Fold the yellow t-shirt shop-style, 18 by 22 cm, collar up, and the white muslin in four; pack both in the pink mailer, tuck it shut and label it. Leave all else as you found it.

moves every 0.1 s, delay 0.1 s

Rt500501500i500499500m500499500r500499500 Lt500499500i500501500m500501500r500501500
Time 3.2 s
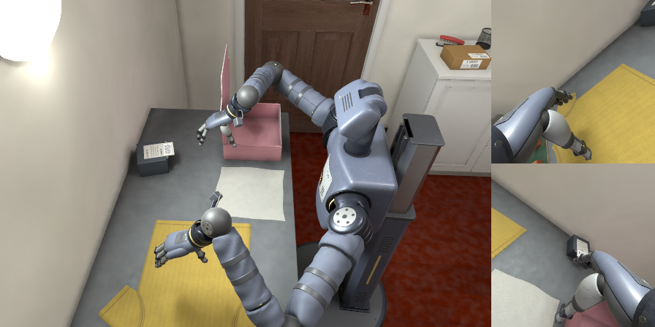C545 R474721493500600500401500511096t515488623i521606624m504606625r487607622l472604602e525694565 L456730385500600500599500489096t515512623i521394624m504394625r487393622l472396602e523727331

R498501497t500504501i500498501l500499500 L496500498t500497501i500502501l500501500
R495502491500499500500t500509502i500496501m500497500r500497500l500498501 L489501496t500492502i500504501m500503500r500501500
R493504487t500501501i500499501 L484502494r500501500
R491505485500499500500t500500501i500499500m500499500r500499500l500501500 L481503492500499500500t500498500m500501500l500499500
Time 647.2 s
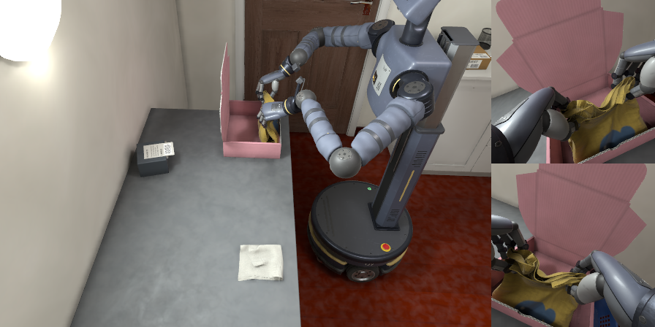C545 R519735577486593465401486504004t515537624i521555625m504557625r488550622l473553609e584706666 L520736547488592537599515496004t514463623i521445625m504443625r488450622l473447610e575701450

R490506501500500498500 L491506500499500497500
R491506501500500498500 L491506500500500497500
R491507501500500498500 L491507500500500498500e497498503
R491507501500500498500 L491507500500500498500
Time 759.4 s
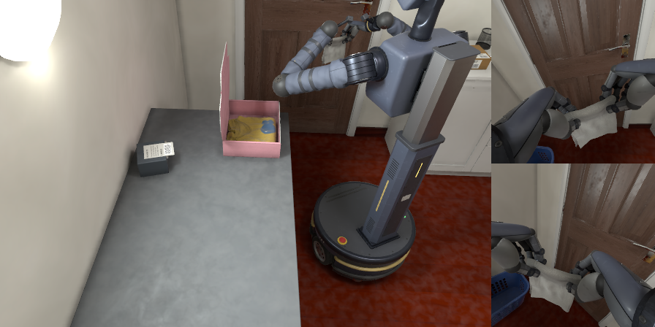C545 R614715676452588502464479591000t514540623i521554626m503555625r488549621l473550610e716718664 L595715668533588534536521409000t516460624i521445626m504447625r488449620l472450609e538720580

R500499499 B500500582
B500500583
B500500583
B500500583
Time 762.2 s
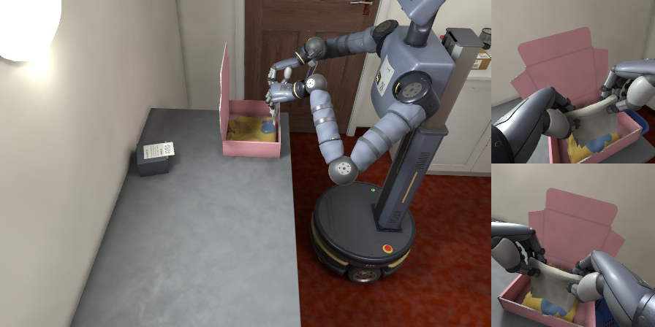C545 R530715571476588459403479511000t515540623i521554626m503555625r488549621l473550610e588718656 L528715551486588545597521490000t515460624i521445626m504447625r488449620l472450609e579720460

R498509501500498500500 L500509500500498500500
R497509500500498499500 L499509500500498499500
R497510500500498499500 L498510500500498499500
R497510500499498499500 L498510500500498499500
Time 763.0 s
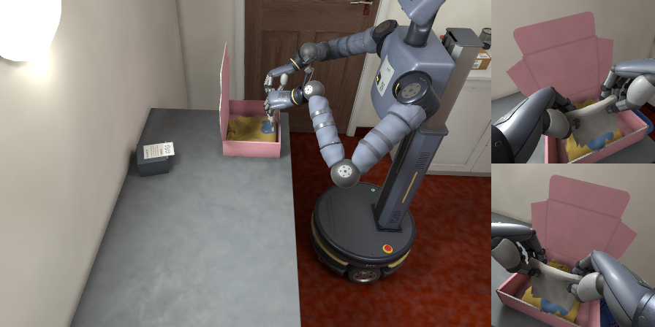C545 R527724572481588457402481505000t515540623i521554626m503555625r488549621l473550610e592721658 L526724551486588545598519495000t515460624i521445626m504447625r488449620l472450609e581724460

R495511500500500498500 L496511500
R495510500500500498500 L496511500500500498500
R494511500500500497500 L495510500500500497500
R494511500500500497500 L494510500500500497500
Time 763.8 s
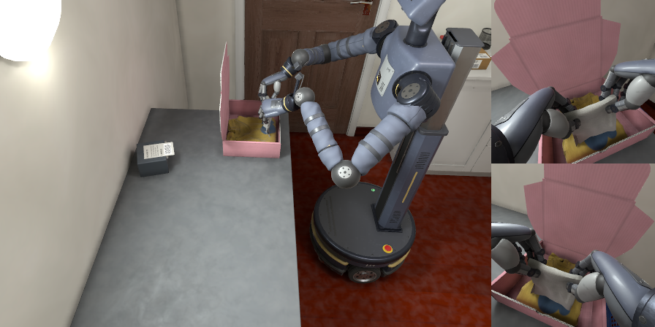C545 R522733572488589457401489505000t515540623i521554626m503555625r488549621l473550610e592723656 L521734552492589544599511495000t515460624i521445626m504447625r488449620l472450609e582726462

R491509501499500498500 L492508501500500498500
R491509501500500498500 L491508501500499498500
R491508501500500498500 L491508500500499498500
R491508501500500498500 L491508500500500498500
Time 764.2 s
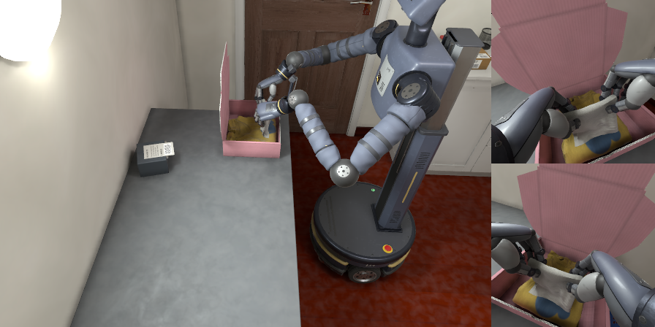C545 R518738572492590456400493505000t515540623i521554626m503555625r488549621l473550610e591724655 L517738552496590544600507496000t515460624i521445626m504447625r488449620l472450609e582726463

R491508500500500498500 L490508500500500498500
R491508500500500498500 L490508500500500498500
R491508501500500498500 L491507501500500498500
R491507501500500498500e495496498 L492507501500500498500
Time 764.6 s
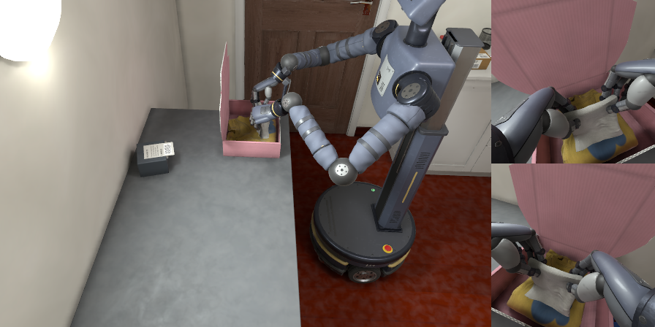C545 R514741572495590456400496504000t515540623i521554626m503555625r488549621l473550610e590724653 L513741552499590544600504495000t515460624i521445626m504447625r488449620l472450609e581726465

R492507500500500497500 L492507500500500498500
R492508501500500497500 L492508500500500497500
R492507500500500498500 L492507500500500497500e495496503
R492506500500500498500 L492507501500500498500
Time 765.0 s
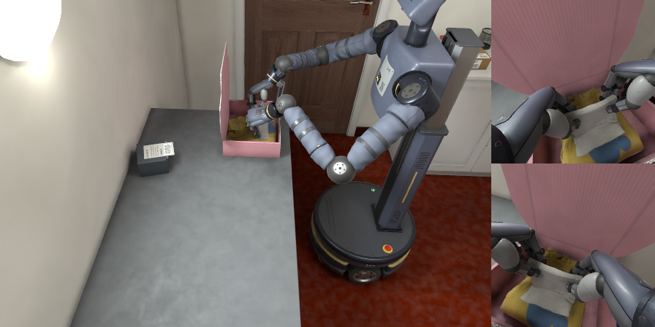C545 R511745572498590456400500504000t515540623i521554626m503555625r488549621l473550610e588723652 L510745552503590544600499495000t516460624i521445626m504447625r488449620l472450609e579726467

R492506501500500498500 L492506500500500498500
R492506501500500498500 L493506501500500498500
R493506500500500498500 L493505501499500498500
R494505500500500498500 L494506500
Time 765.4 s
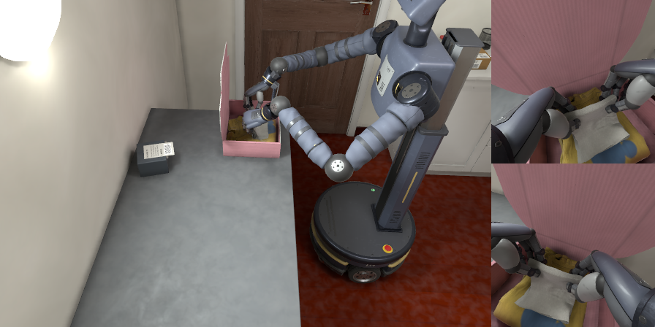C545 R507747572501590456400504504000t515540623i521554626m503555625r488549621l473550610e586723650 L506747552505590544600496495000t515460624i521445626m504447625r488449620l472450609e578725468

R496503501 L496503500500500499500
L499501500
hold
hold
hold
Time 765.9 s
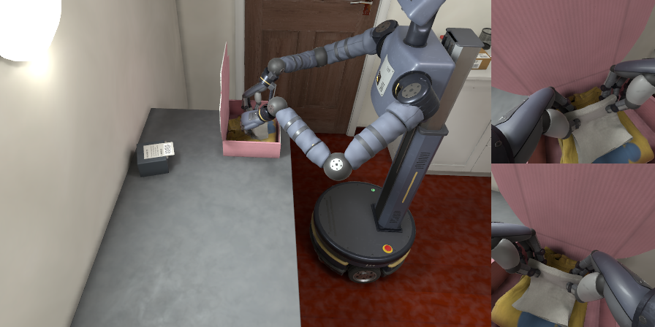C545 R506748572503590456400505504000t515540623i521554626m503555625r488549621l473550610e586722648 L505749552507590544600495495000t515460624i521445626m504447625r488449620l472450609e577725470

R498502500 L498502500
R496504500500500499500 L496503500500500499500
R495504500500500498500 L495504500500500498500
R495504500 L495504500
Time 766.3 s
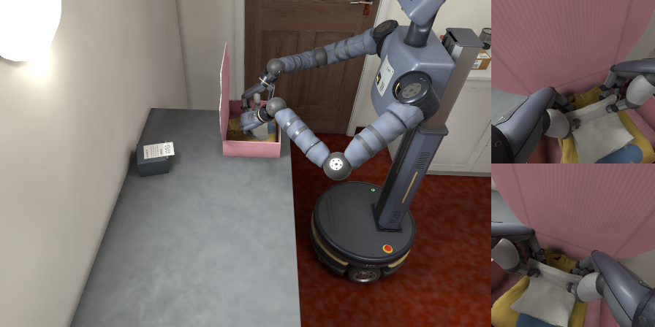C545 R505750572504590456400506504000t515540623i521554626m503555625r488549621l473550610e585722648 L504750552508590544600494495000t516460624i521445626m504447625r488449620l472450609e577725470

R495504500500500499500 L495504500500500499500
R495505500499500498500 L495504501500500498500
R495505501500500498500 L494505501500500498500
R495505501500500498500 L494505500500500498500
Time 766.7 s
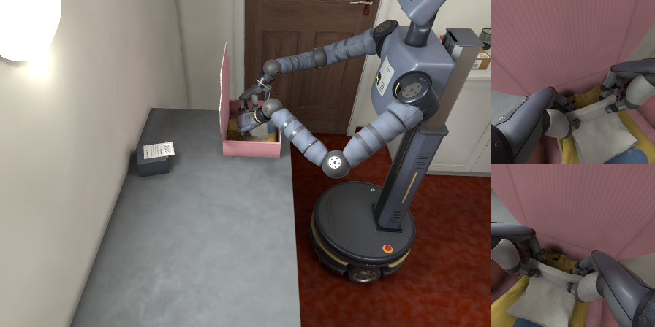C545 R503752572506589456400509504000t515540623i521554626m503555625r488549621l473550610e584722646 L502752552510589544599491495000t515460624i521445626m504447625r488449620l472450609e576725472

R495505500500500498500 L495505500500500498500
R495505500500500498500 L495505500499499498500
R495505500500500497500 L495505500499499498500
R495505500500501497500 L495505500500500497500
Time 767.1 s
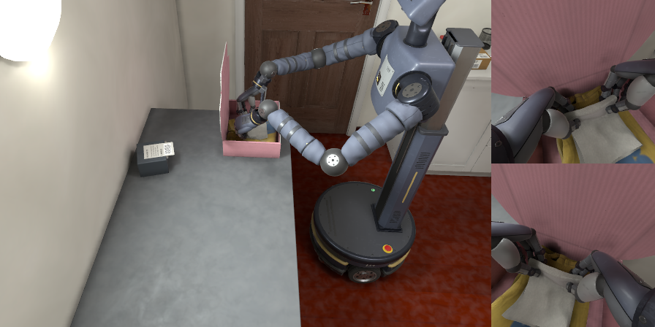C545 R500754573509589456401512504000t515540623i521554626m503555625r488549621l473550610e583722644 L499754552513589543599488496000t515460624i521445626m504447625r488449620l472450609e574724474

R496505500500501498500 L496505500
R497504500500500498500 L497504500500500498500
R498502500 L498503500
hold
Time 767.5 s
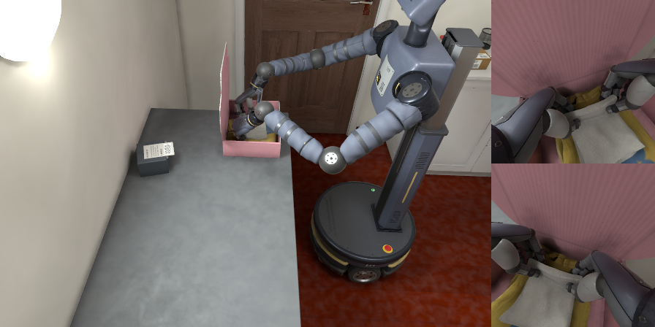C545 R499756573512589456401516505000t515540623i521554626m503555625r488549621l473550610e581721642 L498756552516589543599484496000t515460624i521445626m504447625r488449620l472450609e573724476

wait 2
Rt502514495i499490496m501495498l500501500 Lr500499500
Rt501508498i499495498m501498499r499503500l500504500 Lt501491497i500506497m501502498r500497501l500496500
Rt501500500i500501499m501501500r499507501l499507500 Lt500499500i500500499m500498500r500495501l499493500
Rt500496501i500503500m500502500r499508501l500507500 Lt499503501i500497500m500496500r500494501l500493500
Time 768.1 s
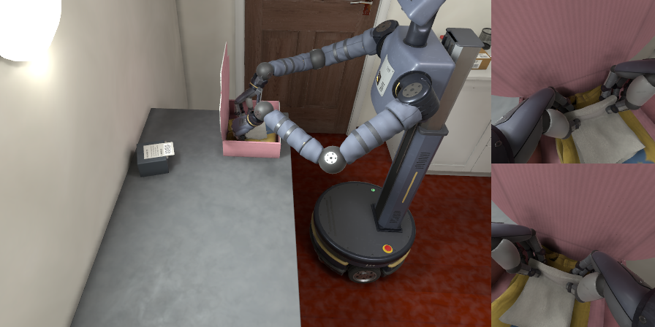C545 R499756573512589456401516505000t515540624i521554626m504555625r488550621l473552610e581721642 L498756553516589543599485496000t516460624i521445626m504446625r488447621l472448609e573724476

Ri500503500m500502500l500505500 Lt499504501l500494500
Rt500496501r500503500l500503500 Ll501496500
Rt500496500i500503500m500503500r500504500l500505500 Lt500504500i500497500m500497500r500497500l500495500
R499500501 L500499500
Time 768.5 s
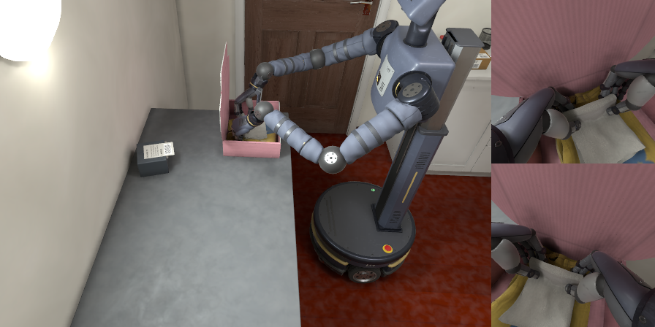C545 R499756573512589456401516505007t515536624i521558625m504558625r487557622l472559610e581721642 L498756553516589543599485496006t515464624i521443626m504443625r488442622l473441609e573724476

L499499500
hold
R500499499t500497500i500503500m500503500r500503500l500503500 Lt500503500i500497500m500496500r500497500l500496500
R499499500 L500499500
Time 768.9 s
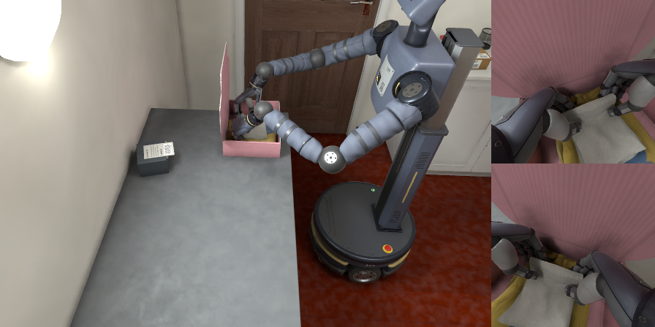C545 R498756573512589456401516505011t515534624i521560625m504560625r487561622l472563610e581721642 L497756552516589543599484496011t515466624i521440626m504440625r488440621l472438609e573723476

R498498500500500502500t500495500i500505500m500505500r500505500l500505500 L499498500500500502500t500505500i500495500m500495500r500495500l500495500
R498497500500500505500i500504500m500504500 L498497500500500505500
R499494500500500508500t500497500r500503500 L499494500500500508500t500503500i500497500m500497500r500497500l500497500
R500489500500500510500i500502500m500502500 L500489501501500510500
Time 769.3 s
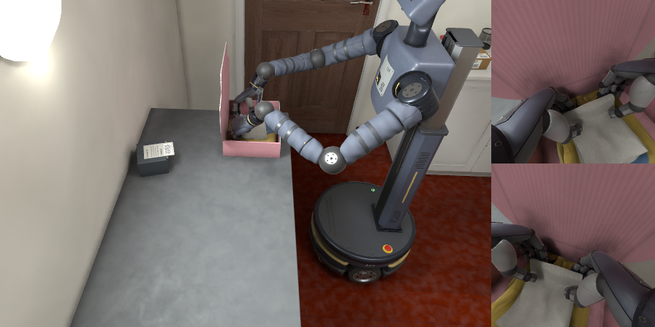C545 R497755573508589456401511505021t515529624i521565625m504565625r487566622l472568610e581722642 L497755552511590543599489496021t515471624i521435626m504435625r488435621l472432609e573724476

R500486500501500509500 L500487500501500509500r500499500
R501486500501500507500 L501487500500500507500
R502487500501500506500 L501487499500500506500
R502487501501500505500 L502487499499500505500
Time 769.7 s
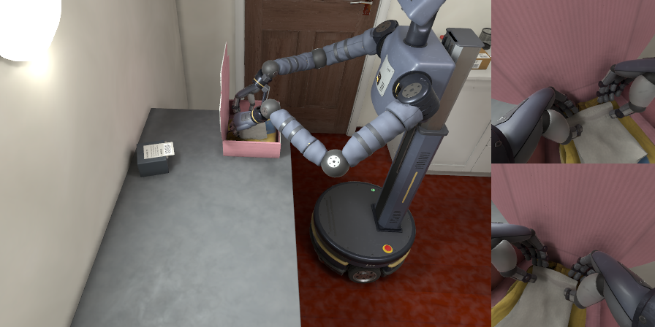C545 R497749573496590457400498505023t514528624i521566625m504566625r487567622l472568610e583722645 L496749553500590543600502496023t515472624i521434626m504434625r488433621l472431609e575725473

R503487501502500504500 L503486499498500504500
R503487501502500504500 L503486499498500504500
R503488501503500504500 L503488499498500504500
R504488501503500504500e500494506 L504489498498500504500e499495494
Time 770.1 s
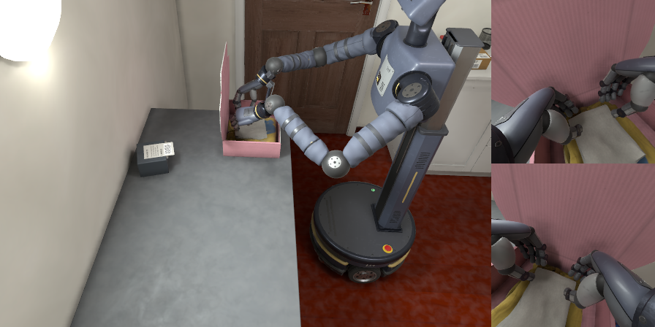C545 R498744573490591459401491505024t514528624i521566625m504566625r487567622l472568610e584722647 L497744552494591541600509496023t515472624i521434626m504434625r488433621l472431609e575724471

R505488502503500503500 L505489497498500504500
R506489502503501503500 L505488497498500504500
R506489502503501504500 L506489498497500504500
R507490503503500503500 L506489497497499504500
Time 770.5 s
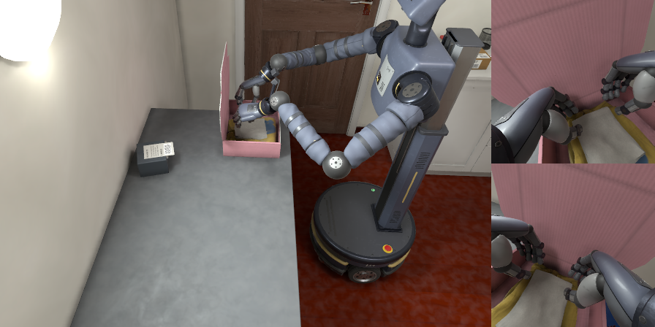C545 R500739574485592464401485505024t514528624i521566625m504566625r487567622l472568610e584720649 L499739551488592538599515495023t515472624i521434626m504434625r488433621l472431609e575722469

R507491504503500503500 L507490496497499503500
R508491503503500503500 L507491496497499503500
R508491503503501503500 L508492496497500503500
R508491503503501503500 L508492496497500503500
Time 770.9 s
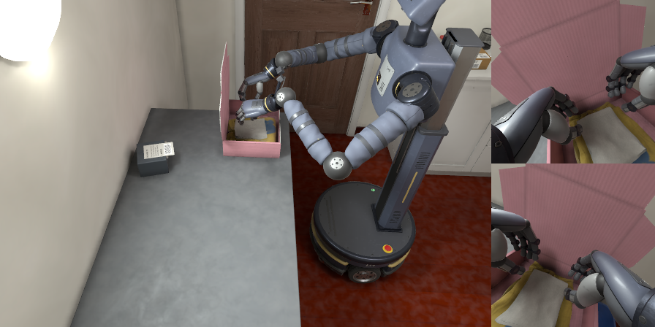C545 R503735576480593468402480504024t514528624i521566625m504566625r487567622l472568610e585719651 L502735549483593533598520496023t515472624i521434626m504434625r488433621l472431609e576722467

R508493503504501503500 L507492496497499503500
R508494503503500502500 L507493496497499503500
R506494503502500501500 L506495496498500502500
hold
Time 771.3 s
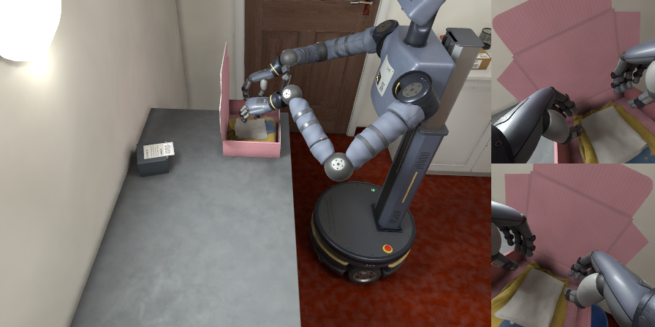C545 R506731578476593472403476504024t514528624i521566625m504566625r487567622l472568610e586719653 L505731547478593529597524496023t515472624i521434626m504434625r488433621l472431609e576721465

L501499500
hold
hold
R502492500r500501500l500501500 L503496493503501500500
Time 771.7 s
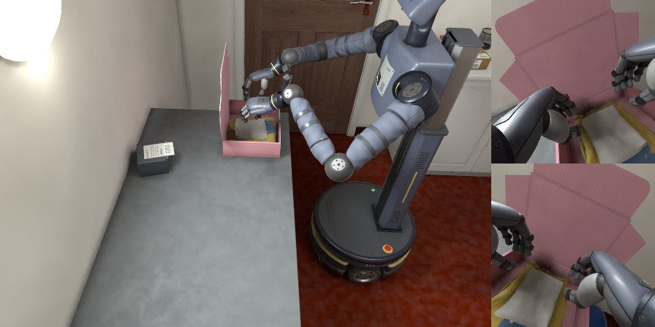C545 R507731578476593473403476504024t514528624i521566625m504566625r487567622l472568610e586718654 L505731547478593529597524495023t515472624i521434626m504434625r488433621l472431609e577721465

R504483499t501499500 L505493486506501500500t500501500i500499500
R505479499 L506491482508502499500
R504478499i500501500m500501500l500501500 L506491482509502499500
R503478500499500501500t500499500 L505491482509502499500
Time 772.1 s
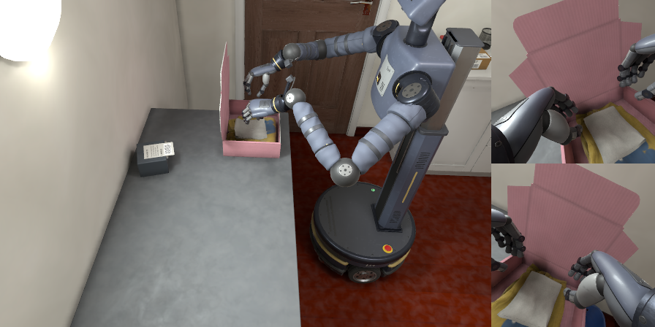C545 R508724578476593473403476504024t515527624i521566625m504566625r487567622l472569610e585716654 L507728541479590538597524496024t515473624i521433626m504434625r488433621l472431609e580721459

R502478500r500501500 L504492481509502498500r500499500
R502477500499499500500e493487501 L503491480510503498500
R502475499t500499500i500501500m500501500l500501500e492485500 L502492480510503499500e516493477
R501475499499500500500 L501492480510502499500
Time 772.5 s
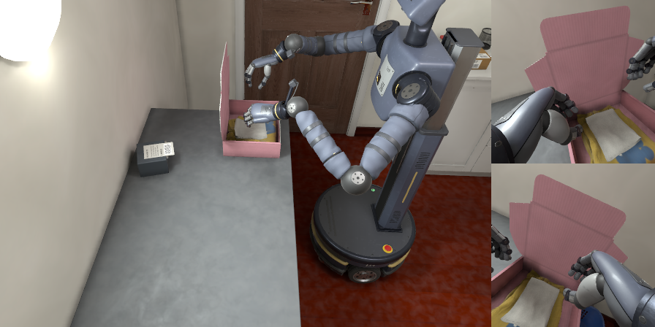C545 R509714578475593471403475504026t515526624i521567625m504567625r487568622l472570610e582712654 L509724533483584551597523495025t515473624i521433626m504434625r488432622l472431609e587720449

R500475499 L500492479510502498500t500501500m500499500l500499500
R500475500 L499493479510502498500
R500474500499500500500t500499500r500501500l500501500 L497493479510503498500
R499473499 L496493477511503498500
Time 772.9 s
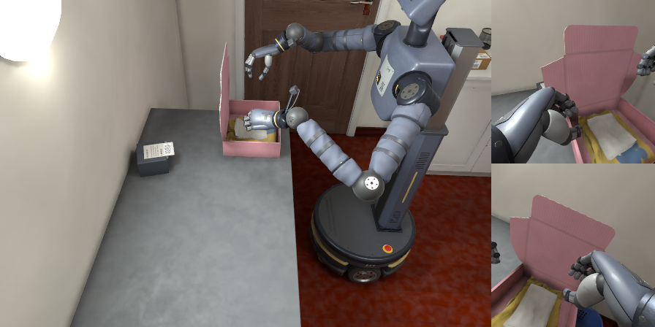C545 R509703577475592471403475505027t515526624i521568625m504568625r487568622l472570610e579706653 L509720525487576564598521495026t514474624i521433626m504433625r488432622l472430609e594717441

R498471499499499499500i500501500m500501500 L494493474511502498500i500499500
R497469499499499498500 L492494473511502497500
R495468499499500498500t500499500l500501500 L490494473512502497500
R493467499499500498500 L489495473512502497500
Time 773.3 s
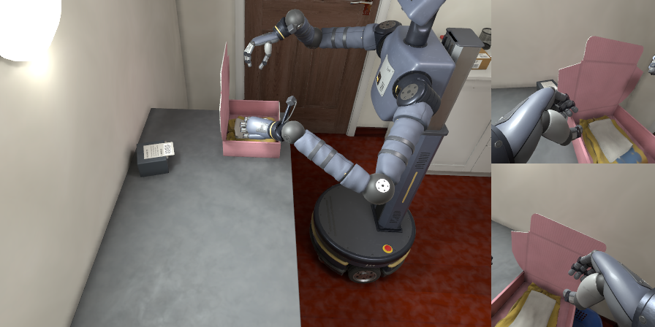C545 R508690577477592469403477504029t515525624i521569625m504569625r487569622l472571610e575700650 L507717514492564576598518495026t514474624i521432626m504433625r488432622l472430609e599714435

R492468498499500498500i500501500m500501500r500501500e490475492 L488495474512502497500m500499500r500499500l500499500
R491470498499500498500e490476489 L487495476511502497500
R490472498499500497500t500499500e491478488 L487495479511502497500
R490476498499500497500 L486495483510501497500
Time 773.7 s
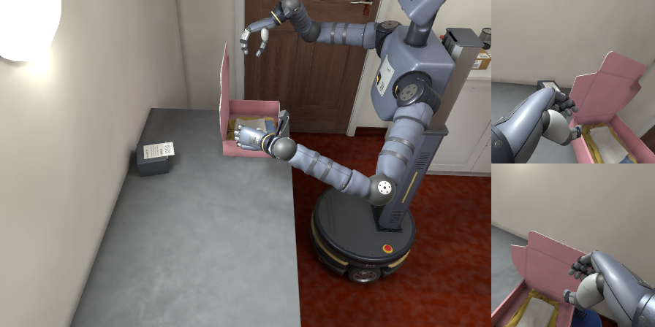C545 R505676576481593468402481504031t515524624i521570625m504570625r487570622l472572610e570689645 L501714503496550587599515495027t514474624i521432626m504432626r488432622l472429609e600716436

R489480498499500497500r501501500l500501500 L486496488509501496500t501501500i500499500
R488486498499500497500 L487496493508501496500
R487491498499500498500i500501500m500501500r500501500 L487498498508501497500
R485495499500500498500 L485498501507501497500
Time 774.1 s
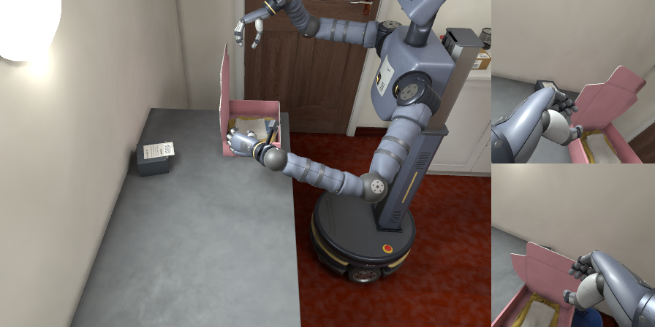C545 R500668575485593466401486504031t515524624i521570625m504570625r488571622l472573610e567681640 L496712498500538593599510495028t515474624i521432626m504432626r488431622l472429609e596718440

R483497498500500498500t500499500l501501500 L484497502506500497500t500501500r500499500l500499500
R480498498500500498500 L482497503506500497500
R478498498500500497500 L481498504505500496500
R477498498500500497500 L480498505504500496500
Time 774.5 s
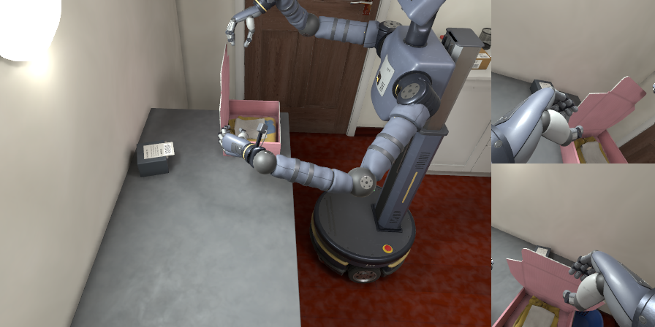C545 R492667574489594466401490504033t515523624i521571625m504571625r487571622l473573610e565677635 L488710499503528596600506495029t515475624i521431626m504432626r488431622l472429609e589719446

R476499498500500498500 L479499505504500497500i500499500m500499500
R475499498500501498500 L480499505504500497500
R478500499500501498500 L482499505503500497500
R487499499 L489499503502500498500
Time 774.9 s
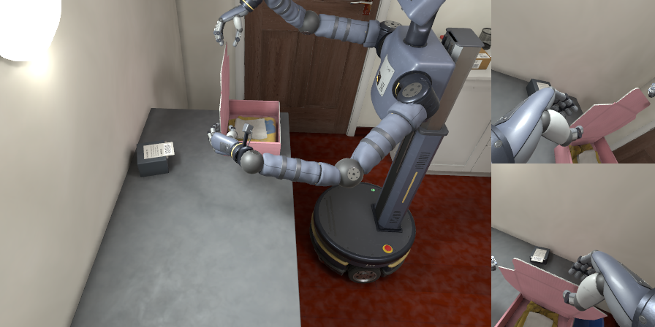C545 R481667573493594466400495504033t515523624i521571625m504571625r487571622l473573610e563671626 L479710502505522597600501495030t515475624i521431626m504431626r488430622l472429609e581716454

R496499500
L500499501
hold
R500501500i500499500m500499500 L500500500
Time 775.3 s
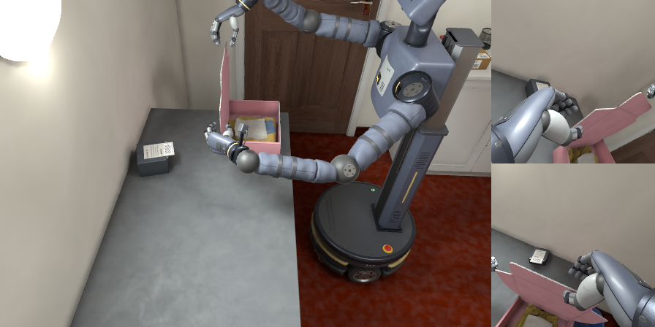C545 R479666573493594466400494505033t515523624i521571625m504571625r487571622l473573610e563669623 L477709502505521598600500495030t515475624i521430626m504431626r488430622l472429609e578715456

R499505500
R499508500i499500500r500498500l500498500
R500510501t501504500i500498500m500499500
R500511500t500502500i500497500m500497500r500497500
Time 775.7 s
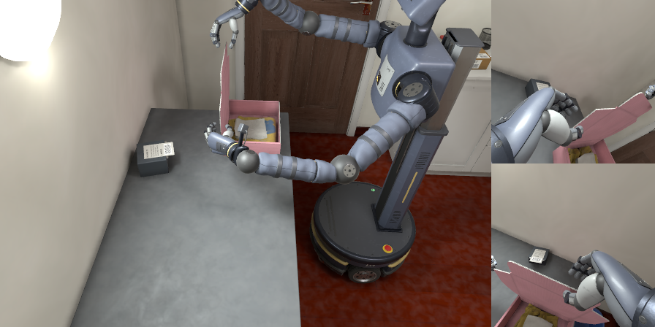C545 R479669573493594466400495505032t515523624i521570625m504570625r487570622l473573610e563670624 L477710502505521598600500495030t515475624i521430626m504431626r488430622l472429609e578715456

R500512500i500498500m500499500l500498500
R499512500t500506499i500496499m500497499r500496500l500496500
R499512500t500503500i500497500m500497500
R500512500i500496500m500495500r500495500l500495500
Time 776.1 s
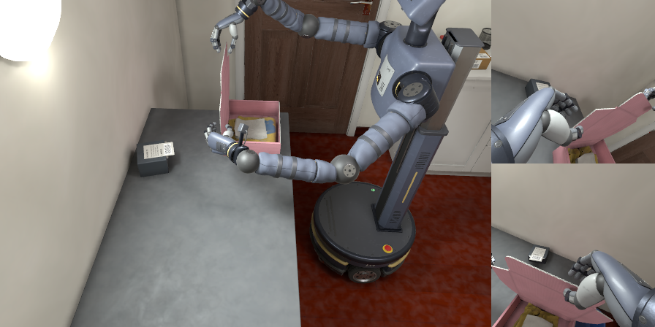C545 R478674573493594466400494505024t515528624i521566625m504567625r487567622l473569610e563674625 L477710502505521598600500495030t515475624i521430626m504431626r488430622l472429609e578715456

R501510500t500502501i500497501
R501509500m500497500
R500506501t500501500i500499500m500499500
Rt500506498i500496498m500497499
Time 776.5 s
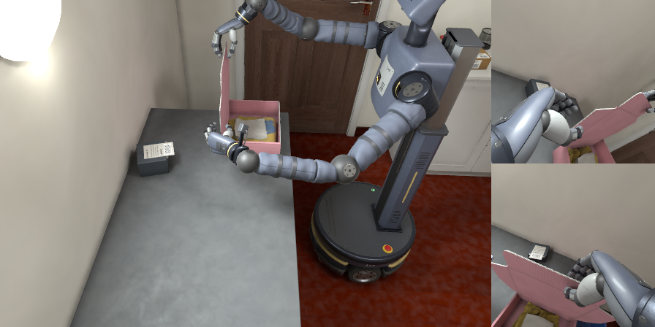C545 R478679573493594466400494505018t515530624i521563626m504563625r487563622l473565610e563678626 L477709502505521598600500495030t515475624i521430626m504431626r488430622l472429609e578715456

Rt500501500i500499500m500499500
Rt500503500i500496500m500496500r500495500l500495500
Rm500496501r500494500l500494500
Rt500503500i500495500m500495500r500494500l500494500
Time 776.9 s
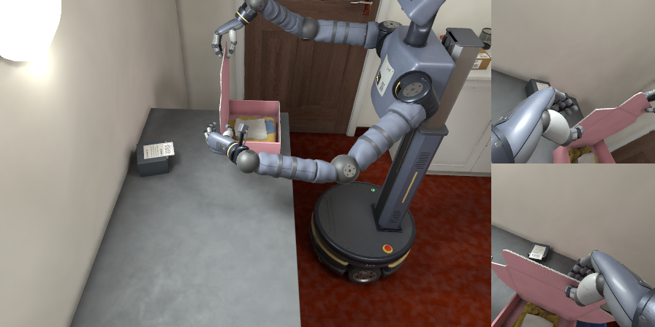C545 R478679573493594466400494505012t515533624i521560625m504560625r487560622l472563610e563678626 L477709502505521598600500495030t515475624i521430626m504431626r488430622l472429609e578715456

Rt500503500i500495500m500495500r500494500l500494500
Rt500503500i500495500m500494499r500494500l500494500
Rt500503500i500495500m500495500l500495499
Rt500503500i500496500m500496500
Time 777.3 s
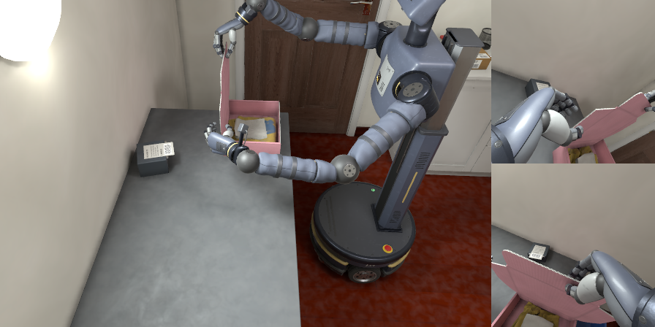C545 R478679573493594466400494505002t515536624i521554625m504553625r487553622l472555610e563678626 L477709502505521598600500495030t515475624i521430626m504431626r488430622l472429609e578715456

Rt500501500i500499500m500501500r500496499l500496500
Rt500505498i500498498m500500499
Rt501510497i500496498m500499499r501498499
Rt501511496m500498499r501498499
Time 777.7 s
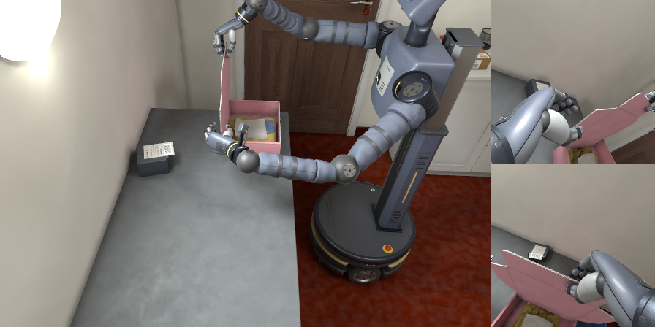C545 R478679573493594466400494505001t515536624i521552625m504552625r487551622l472551610e563678626 L477709502505521598600500495030t515475624i521430626m504431626r488430622l472429609e578715456

Rt501511496m500497499l501498499
Ri499495498
hold
hold
Rt501511497
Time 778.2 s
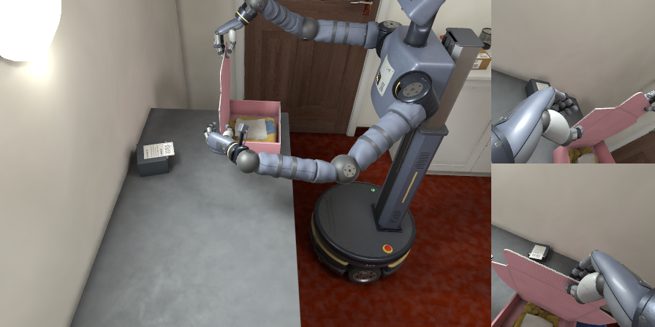C545 R478679573493594466400494504000t515537624i521551625m504551625r487551622l472550609e563678626 L477709502505521598600500495030t515475624i521430626m504431626r488430622l472429609e578715456

hold
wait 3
R501500500500500503500
R502500499500500506500
R503500500500500508500
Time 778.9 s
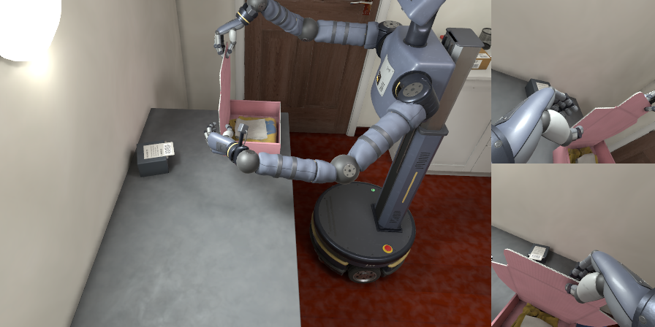C545 R478679573490594466400491504000t515538624i521551625m504551625r487551622l472550609e563679627 L477710502505521598600500495030t515475624i521430626m504431626r488430622l472429609e578715456

R503500500500501508500e504510513
R504500500500500509500
R504500500501500509500
R504501500501500509500
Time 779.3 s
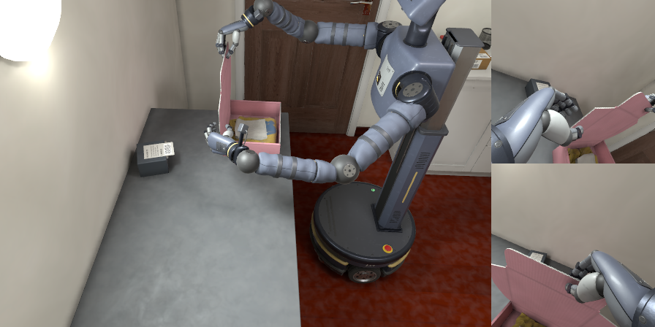C545 R479679573478592466402478504000t515538624i521552625m504551625r488550622l472550609e565684632 L477710502505521598600500495030t515475624i521430626m504431626r488430622l472429609e578715456

R504501500501500510500
R505501500500501510500
R505501500500501510500
R505502499501500510500
